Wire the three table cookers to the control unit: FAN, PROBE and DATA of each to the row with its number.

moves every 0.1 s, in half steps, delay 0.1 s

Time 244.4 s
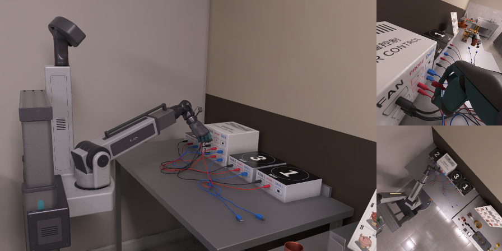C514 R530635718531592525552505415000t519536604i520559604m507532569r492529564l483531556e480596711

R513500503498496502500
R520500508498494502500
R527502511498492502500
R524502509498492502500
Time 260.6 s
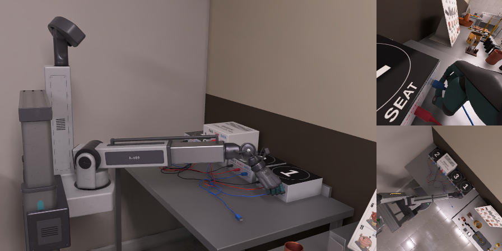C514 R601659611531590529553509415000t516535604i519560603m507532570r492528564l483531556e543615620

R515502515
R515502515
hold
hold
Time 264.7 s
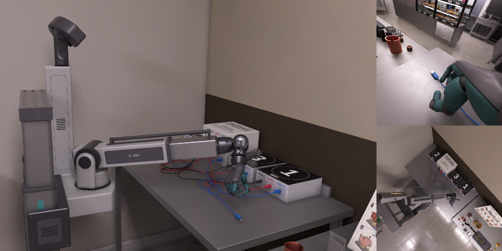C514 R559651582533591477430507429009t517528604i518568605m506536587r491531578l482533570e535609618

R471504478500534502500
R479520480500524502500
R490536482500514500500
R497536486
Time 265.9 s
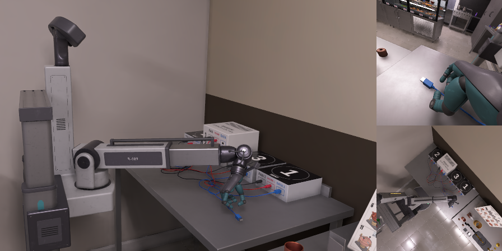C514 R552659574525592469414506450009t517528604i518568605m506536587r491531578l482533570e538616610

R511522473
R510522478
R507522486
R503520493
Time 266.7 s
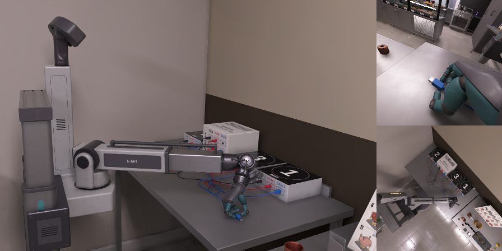C514 R554667567525592468414506450009t517528604i518567604m506536587r491531578l482533570e540622604

Rt500505500i500496500
hold
Ri500496500
Rt500502500i500496500
Rt500502500i500496500
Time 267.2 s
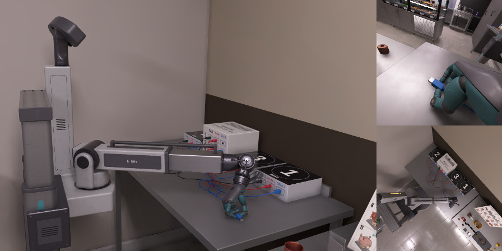C514 R554667567525592468414506450002t517532604i518563604m506536587r491531578l482533570e540622604

R502502502500502500500t500500499i500498500r500500499
Rt501507496i501493496m500499496r500499496l501499498
Rt502514492i503487492m500498496l501499496
Rm500498496r500499496l502499496
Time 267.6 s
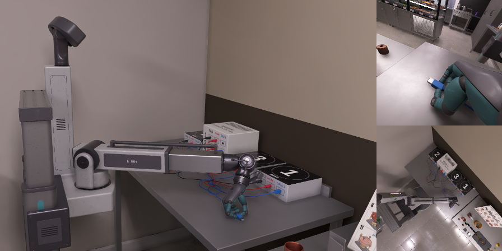C514 R554667567524592468413506450001t517533603i519561604m506536586r492531578l482532570e540623604

R500498500t501510495i501490495m500498496r500499496l502500496
R500488500t501507497i498493497m500498496r500499496l502500496
R500478502m501499496r500499496l501499496
R498466511500496500500m501499496r500499496l501499496
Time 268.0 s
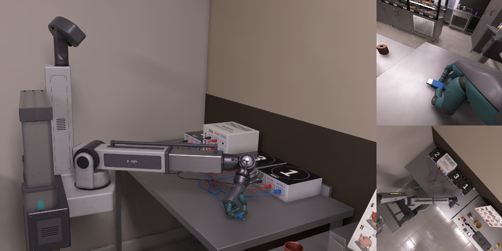C514 R554666567525592468413506450000t517535604i520560604m506533581r492530573l483531564e540622604

R494460520500492500500m500499496r500499496l500499496
R486462538500486500500m500499496r500499496
R480464558500478500500m500499496r500499496l500500498
R473464575500472500500m500499496r500500496l500501498
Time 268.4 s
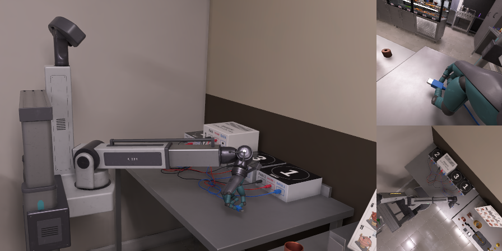C514 R552658572527592470417506445000t517535604i519561604m507532576r492529569l483530559e536615609

R471464586500470498500t502507496i501491495m500500497r500500496
R471466592500468498500t502509495i501489494m500500497
R471466592500466500500t502511494i502488492m500501498r500500497
R471468594500466500500t502513492i503486491m500501498
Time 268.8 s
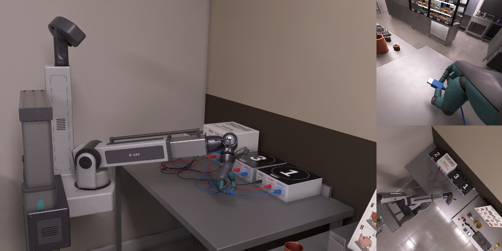C514 R546650590534591477431507427000t518535604i519561604m507532572r492528565l483531557e522608625

R473468596502466500500t502514491i503485490
R476470597502466500500t502516490i502484489
R478472597502466500500
R478474599502466500500
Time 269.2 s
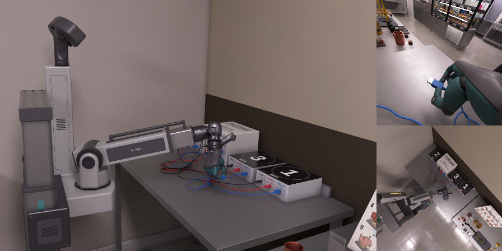C514 R540643612539591486453507412000t518535604i519560604m507533570r492528564l483531556e507603642

R480474598502466502500
R482476598500466502500
R482478600502466500500
R485480601502466500500
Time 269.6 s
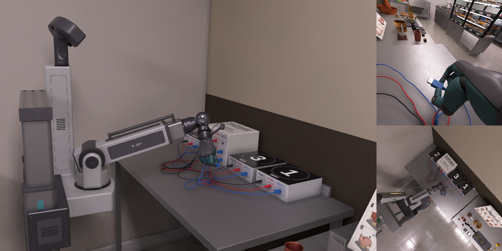C514 R535637634541591497477507403000t518535604i519560603m507533570r492528564l483531556e495598657

R489482601502466500500
R493486602502466500500
R497490603502466502500
R502490604502466502500
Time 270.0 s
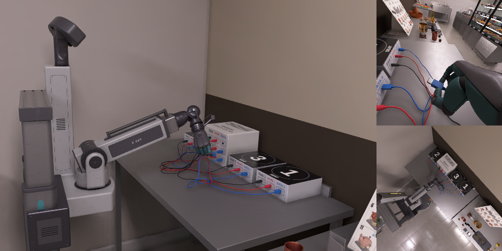C514 R531633657541591508503508400000t518535604i519560603m507533570r492528564l483531556e486595671

R504492604504466499500
R507494599504466499500
R511496592502468502500
R513496573502474502500
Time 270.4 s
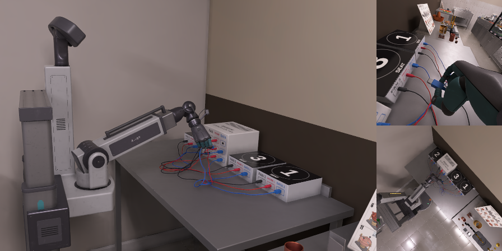C514 R531631680537591519528508404000t518535604i519560603m507533570r492528564l483531556e482593684

R514498554502482500500
R513500542502486500500
R512500538502486500500t502512493i502488493
R512500538502486500500t501507496i501493497r500500498l501500500
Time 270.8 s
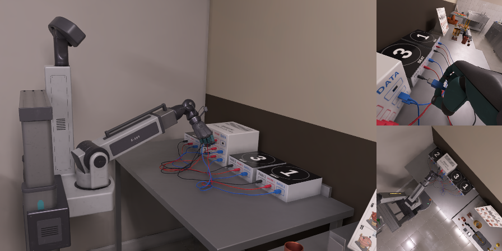C514 R533631694533591525543509410000t518535604i519560603m507533570r492528564l483531556e483592691

R514502536502486500500
R515508534502488500500
R516516529500490500500
R514522519500494502500
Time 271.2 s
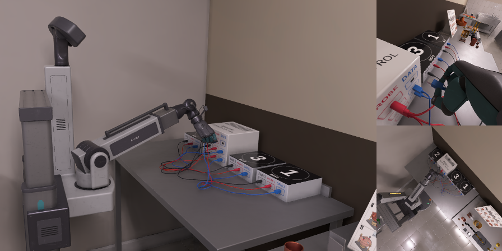C514 R535631702531591529552510415000t518535604i518561604m507533570r492528564l483531556e485593696

R510522508
R504512501
hold
R502500500
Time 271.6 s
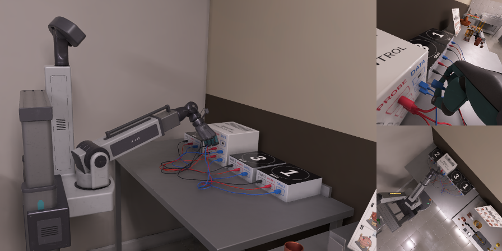C514 R537635705529591530554510416000t518535604i518561604m507533570r492528564l483531556e486596698

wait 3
R502500498
R503500497
hold
hold
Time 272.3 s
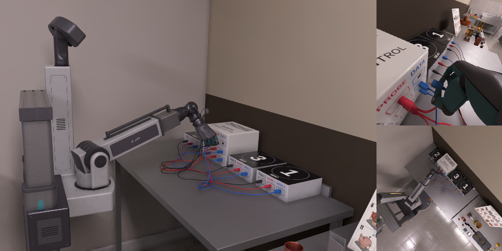C514 R537635705529591530554510416000t518535604i518561604m507533570r492528564l483531556e486596697

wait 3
R511502504
R520504508500500498500
R524502509498498498500
R522502510
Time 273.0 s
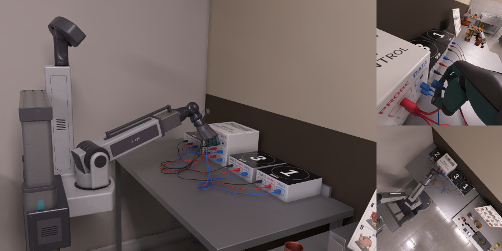C514 R539636706530591530554510416000t518535604i518561604m507533570r492528564l483531556e488596698

R518502506
R511500504
R509498502
R507500503
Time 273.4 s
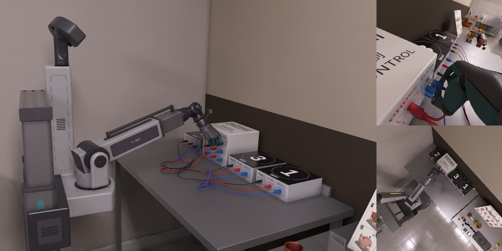C514 R543636708530591529555509417000t518535604i518561604m507533570r492528564l483531556e492596700

R507500503
R509500502
R506500501
Rt502508496i502490494l500500501
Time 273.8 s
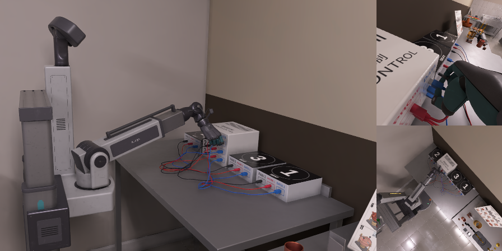C514 R544636709530591529555509417000t517535604i518561604m507533570r492528564l483531556e493596701

Rt502510495i502488493
Rt502512493i503487491
Rt502514492i503486490
Rt503515491i504484489
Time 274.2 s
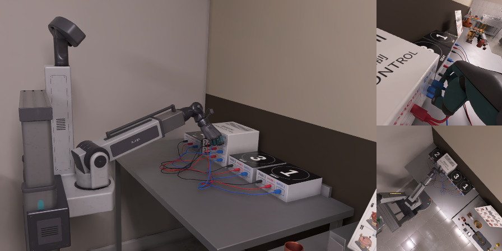C514 R544636709530591529555509417000t517535604i519560604m507533570r492528563l483531556e493596701

Rt503519488i504482487
R507500503t503520487i504481486
R509500504t504522486i505480485
R511502504
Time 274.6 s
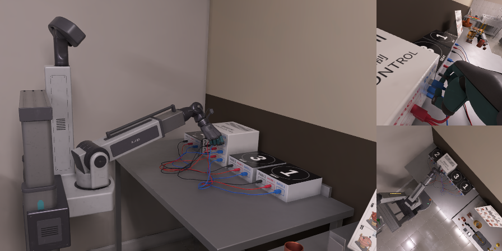C514 R545636709530591529555509417000t517535604i519560603m507533570r492528563l483531556e493596701

R511502506
R514502507
R514502509
R514502509
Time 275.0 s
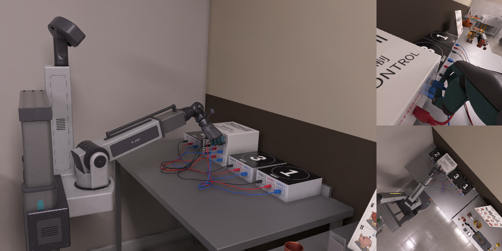C514 R546636709530591529554509417000t516535604i519560603m507533570r492528563l483531556e494596702

R517504511
R517504511
R516504509t504522485i505479485
R514504509
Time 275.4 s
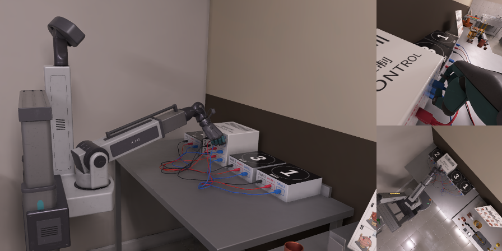C514 R547636710530591529554509416000t516535604i519560603m507533570r492528563l483531556e496596703

hold
hold
R507502505
R502502500t504517489i504484489r500500499
R502502500t501506497i501494497r500500499
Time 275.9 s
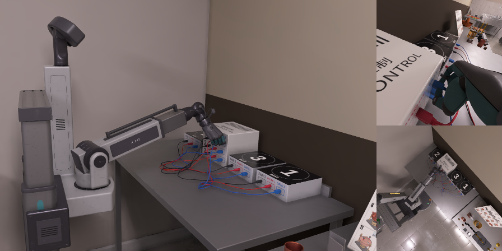C514 R547636710530591529554509416000t516535604i519560603m507533570r492528563l483531556e495596703

R502500500t499500500i500501500r499500500
Rt499499500r499500500
R500500498t499498500r500500499
R495494495i500500499r500500499
R488484492t500498500i500501500
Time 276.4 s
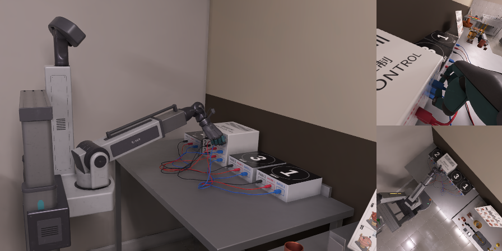C514 R546636710530591529555509417000t516534605i518562604m507533570r492528564l483531556e495596702

R479470486t499495500i499505500m500500502r500500501l500500501
R465464479t501492499i499509501m500500506r500501506l500500506
R446468469t501490501i498510501m500502509l500500510
R434476457t501490502i499510501m500502511r499502510l500500506
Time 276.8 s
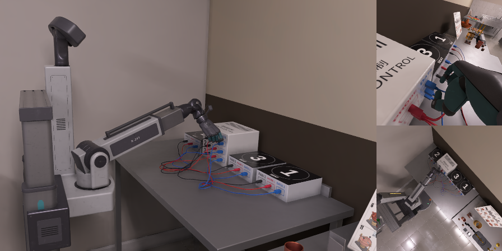C514 R541630707530591529555509417006t515528604i518567604m507533572r492528566l483531558e490591699

R434482457i499507500m499503510l500501507
R439484464m499502507r499502506l500501506
R458488474m500502505l500501506
R476496483r500501502l500501502
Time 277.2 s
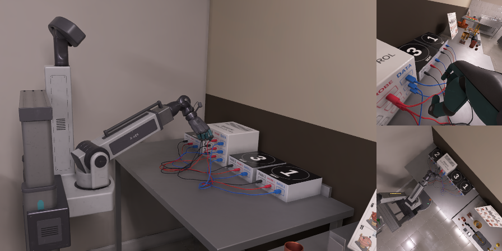C514 R527625698530591529555509417022t516519606i516577605m506535584r491530576l482531567e476588691

R490498492l500501502
hold
hold
hold
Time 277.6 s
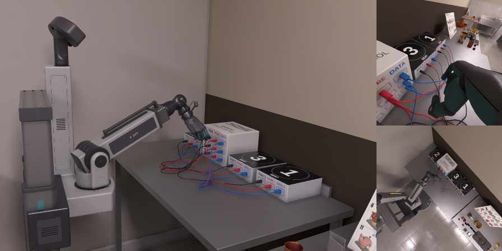C514 R523624696530591529555509417023t516518606i516578605m507536587r491532578l482532570e473588689

R509504492t500502499i500499500
R517508482t501505498i501495501
R530516467500502500500t501508498i501492501
R541522452t501504498i501495500
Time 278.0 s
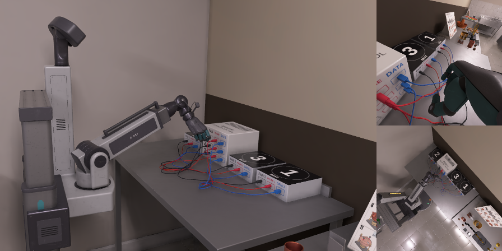C514 R525626693530591529555509417019t517521605i517575605m507536587r491532578l482532570e474589687

R553526440498502500500t500503499i500495499
R559530432498502498500t500502500i500496500
R563532429t500503500i500497500
R564534427498504498500t500501499i500498499
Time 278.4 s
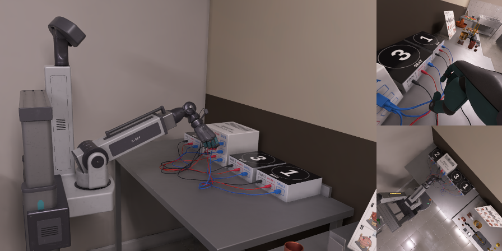C514 R537632680530591528554508416011t517526604i517568605m507536587r491532578l482532570e483593678

R564534425t501507497i502492496m500499496r500499496l501499498
R562534427t500501500i500499500m499500500r500500499l500500501
R564532427500504498500t500502500i500497500m499500500r500499499l501500500
R564532427498504498500t500498502i499504502m500501502r500500501l500501502
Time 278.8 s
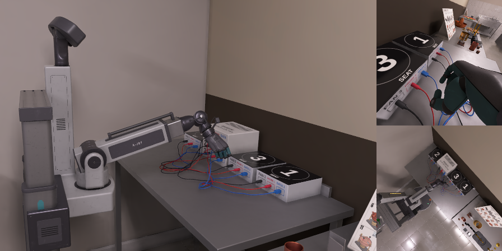C514 R551639664531591527552507415005t517530603i518564604m506536585r491531577l482532569e494599666

R562532427m500500501
R562534427498504500500
R564534427t500499500
R563532429498504498500
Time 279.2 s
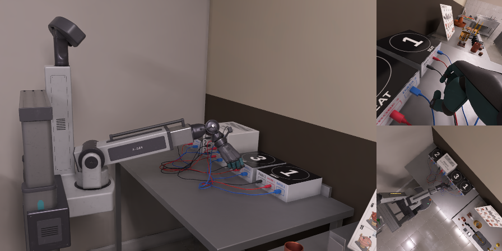C514 R565647648531592525550507414008t517529604i518567605m506536587r491531578l482532570e507605654

R554528437
R544524450
R531516465
R520510477
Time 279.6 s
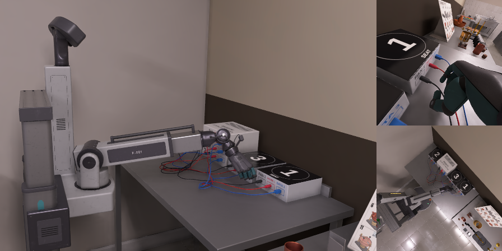C514 R575652636532592524549506413008t517528604i518567605m506536587r491531578l482532570e518610644

R510504490
R503502497
hold
R500500500500502500500
hold
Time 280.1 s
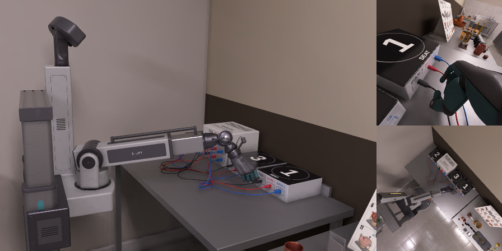C514 R577653633532592524549506413008t517528604i518567605m506536587r491531578l482532570e521611641

R502500502
hold
hold
hold
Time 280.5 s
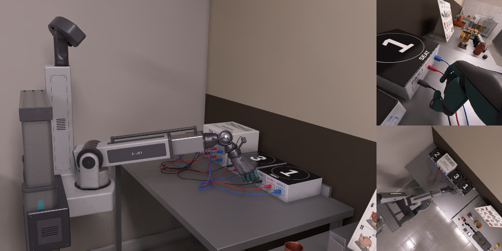C514 R577653633532592524548506413008t517528604i518567605m506536587r491531578l482532570e521611642

R500500502
hold
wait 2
R507504503502500498500
R516506507503500493500
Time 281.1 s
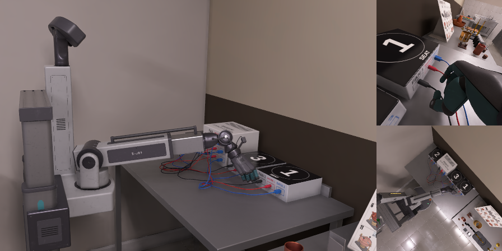C514 R577653634533591524548506413008t517528604i518567605m506536587r491531578l482532570e521611642

R525510513504500491500
R530516518506500489500
R528518517504498491500
R521518510503498493500
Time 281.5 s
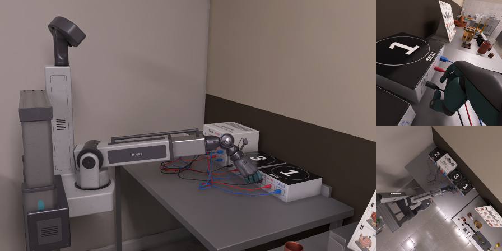C514 R583656637539588527549505413008t517528604i518567605m506536587r491531578l482532570e523614643

R514518507
R509516504
R504508501
hold
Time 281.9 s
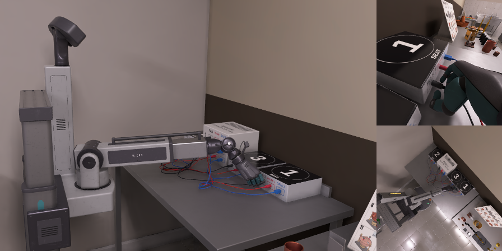C514 R586659638541587528550505413008t517528604i518567605m506536587r491531578l482532570e525618644

Rt500502500i500498500
Rt500505500i500495499
hold
Ri501495499
Rt500502500i501496499
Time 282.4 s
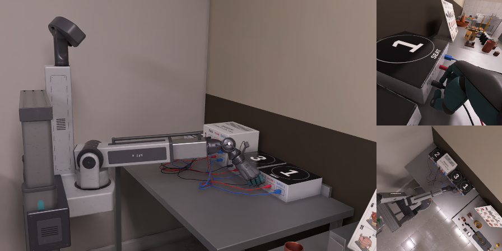C514 R586659638541587528549505413003t517532604i518563605m506536587r491531578l482532570e525619644

Ri500500501
Rt500502500i500501500
Rt500503500
Rt500504500
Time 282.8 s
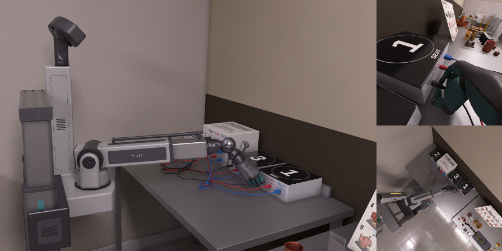C514 R586659638541587528550505413000t517534604i519562605m506536587r491531578l482532570e525618644

Rt500502498i500496498r500500499
Rt501508495i501490495m500499496r500499496l501499497
Rt502513491i503484491m500498496l501499496
Rt502515491i503484490m500498496r500499496l502499496
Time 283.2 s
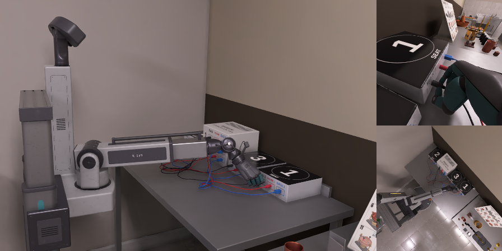C514 R586659638541587528549505413000t517537603i519560604m506535585r492531577l482532569e525619644

Rt502515491m500498496r500499496l502500496
Ri503485490m500498496r500499496l502500496
Rm501499496r500499496l501499496
Rm501499496r500499496l500499496
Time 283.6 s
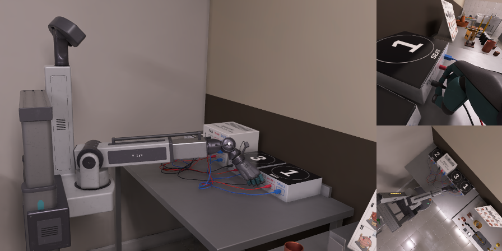C514 R586659638541587528549505413000t518537603i519560604m506533580r492530572l484531563e525619644

Rm500499496r500499496l500499496
Rt502517489i504483488m500499496r500499496
R502500502501502506500t503520487i505481486m500499496r500499496l501500498
R502498502501502512500t503521486i505480485m500500496r500500496
R502498502501500514500l500501499
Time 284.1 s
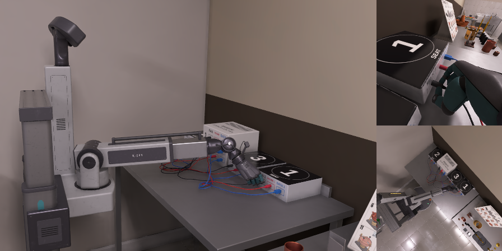C514 R586659638539588528549506413000t518537603i519559603m507532574r492528568l483530558e526618644

R502498502501500512500t503521485m500501498r500500497
R505500503500500508500m500501498r500500497
R508502507
R510502508
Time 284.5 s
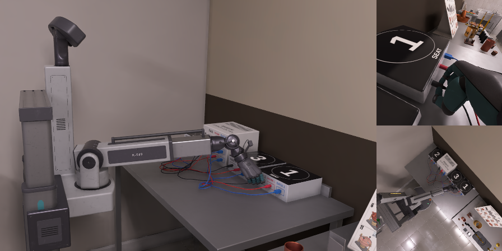C514 R586659638532591528548510413000t517537603i519559603m507532571r492528565l483531557e529615644

R512502508500500500500
R514504509
R515504511
hold
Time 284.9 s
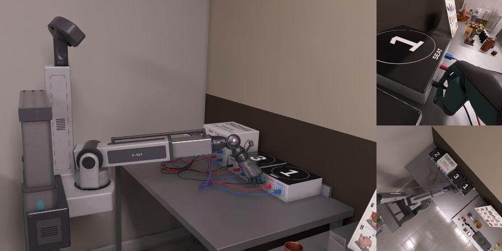C514 R586659639532591528547511412000t515538603i519559603m507533570r492528565l483531557e530615645

hold
hold
R513502514
R515502515
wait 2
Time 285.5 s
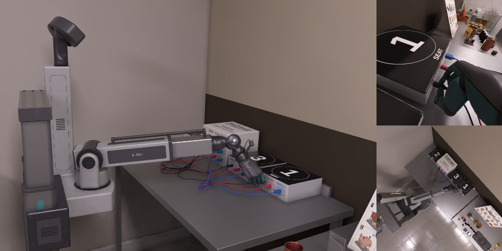C514 R587659639532590528547511412000t513538603i519559603m507533570r492528565l483531557e531615645

R513502514
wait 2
R506500509
R501500504t506516490i504484490
R501500504t501506497i501494497r500500499
R501500504t499500500i500501500r500500501l501500500
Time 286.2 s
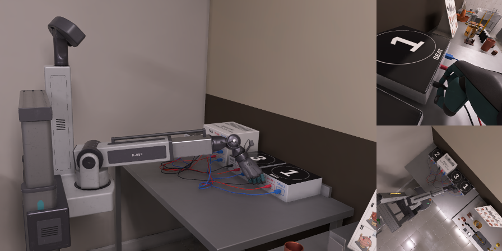C514 R587659639532590528547511412000t514538603i519559603m507533570r492528565l483531557e530615645

R501500504t499499500r499500500l500500499
R498500502r500500499l499500500
R496494499t500498499i500499499r500500499l500500501
R491486496t500498499i500500499l500500501
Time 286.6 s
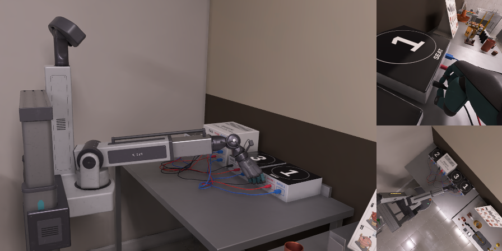C514 R586658639532590528547511413000t513537604i518562604m507533570r492528565l483531556e530615645

R482474492t500494501i499504500m500500503r500500502l500500502
R472464485t502491501i499508501m500502505r500501505l500500505
R461458480t502489501i498511501m500502508l500501509
R452456476t502489502i498511501m499502511r499503507l500500505
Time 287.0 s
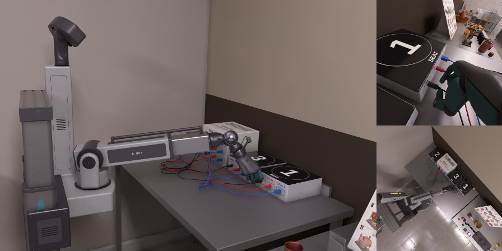C514 R582653637532591528548511413003t513531604i518566604m507533573r492528567l482531558e526610643

R443454471t502491502i499508501m499502510r499502507l500501507
R438452470r499501507l500501506
R443458473m500501504l500501506
R457464479r500500502
